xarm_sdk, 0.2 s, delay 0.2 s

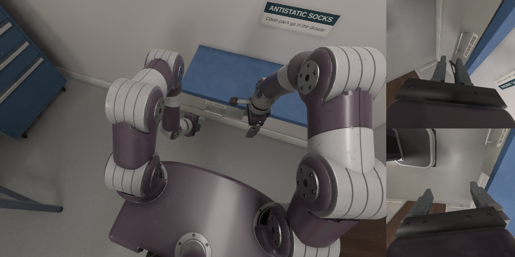R 417 -71 902, -1 0 -100, 96 29 0, 90. L 422 132 790, 66 -34 -67, 71 1 70, 24. Base. Camera 2 22 1571, 43 15 -89, 33 -94 0
right.set_servo_cartesian([416.8, -71.1, 902.0, -179.7, -0.2, 107.1])
right.set_gripper_position(814)
left.set_servo_cartesian([422.0, 131.6, 789.9, 133.4, 14.1, 76.1])
left.set_gripper_position(215)
base.move(0.0, 0.0, 0.0)

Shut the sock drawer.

finish()
